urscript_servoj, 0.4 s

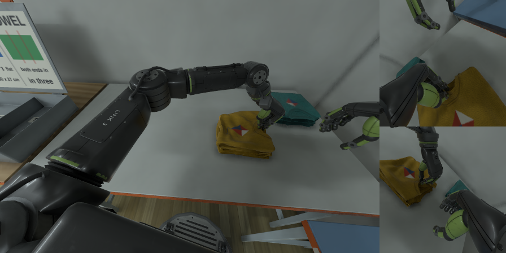R joints 99 80 -72 119 -87 78 -161, 414 -308 187, -1 0 -100, 92 39 -1, 44, tips 15 17 125, 21 76 125, 4 77 125, -12 76 121, -28 79 109. L joints 96 0 -91 64 108 -56 -20, 502 -168 96, -1 0 -100, -16 99 0, 0, tips 15 -37 124, 22 -48 125, 4 -46 125, -12 -47 122, -28 -49 110. Torso joints 292. Base. Camera 99 19 460, 65 18 -73, 27 -96 0
servoj([1.7231, 1.3911, -1.2496, 2.0805, -1.5133, 1.3595, -2.8140]) # right
rq_move(138) # right
set_thumb([0.015, 0.017, 0.125]) # right
set_index([0.021, 0.076, 0.125]) # right
set_middle([0.004, 0.077, 0.125]) # right
set_ring([-0.012, 0.076, 0.121]) # right
set_little([-0.028, 0.079, 0.109]) # right
servoj([1.6693, -0.0081, -1.5841, 1.1154, 1.8791, -0.9813, -0.3484]) # left
rq_move(255) # left
set_thumb([0.015, -0.037, 0.124]) # left
set_index([0.022, -0.048, 0.125]) # left
set_middle([0.004, -0.046, 0.125]) # left
set_ring([-0.012, -0.047, 0.122]) # left
set_little([-0.028, -0.049, 0.110]) # left
set_torso([0.292])
set_base([0.000, 0.000, 0.0000])

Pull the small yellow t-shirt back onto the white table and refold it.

set_thumb([0.015, 0.018, 0.125]) # right
set_index([0.021, 0.077, 0.125]) # right
set_middle([0.004, 0.076, 0.125]) # right
set_ring([-0.012, 0.077, 0.121]) # right
servoj([1.6812, -0.0029, -1.5737, 1.1207, 1.8835, -0.9953, -0.3432]) # left
set_thumb([0.020, -0.068, 0.108]) # left
set_index([0.018, -0.029, 0.115]) # left
set_middle([0.005, -0.038, 0.120]) # left
set_base([0.000, 0.000, -0.0001])
